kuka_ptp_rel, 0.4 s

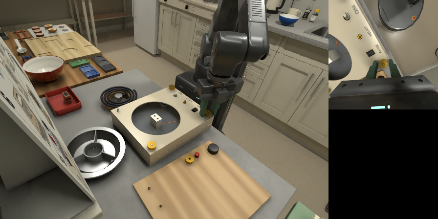R joints -46 26 99 0 55 161, 391 254 933, 0 0 -100, -91 42 0, 32. Torso joints 415. Base. Camera 841 507 1345, -53 -55 -65, -76 65 8

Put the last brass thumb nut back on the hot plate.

PTP_REL {A1 0.96, A2 -1.13, A3 -4.74, A4 0.14, A5 5.39, A6 -13.31}
